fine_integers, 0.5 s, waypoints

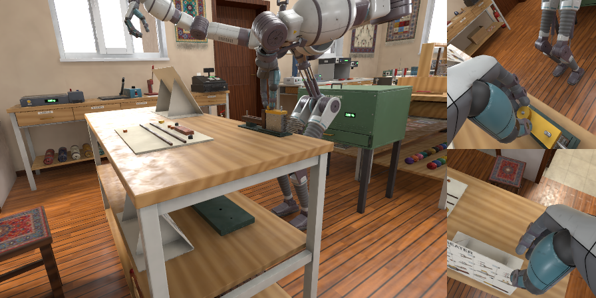R 854 -383 1298, -52 19 -83, 86 11 -50, 30, tips 21 33 153, 30 83 154, 6 83 154. L 580 519 928, -4 2 -100, 37 93 0, 23, tips 21 -37 153, 34 -79 155, 9 -81 154. Camera 1108 1272 1034, -39 -88 -29, -91 42 -4
85414,-38312,129792,-17812,-18776,3023,2961,2137,3291,15300,3007,8265,15434,626,8319,15438,57968,51851,92800,-5912,-30383,-136,2293,2138,-3651,15321,3411,-7897,15457,875,-8071,15429

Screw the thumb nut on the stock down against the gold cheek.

85322,-38258,129868,-17896,-18745,2995,2939,2145,3265,15304,3004,8272,15432,632,8237,15451,57723,51885,92986,9031,-29639,113,2789,2146,-3403,15319,3403,-8168,15480,873,-8198,15428
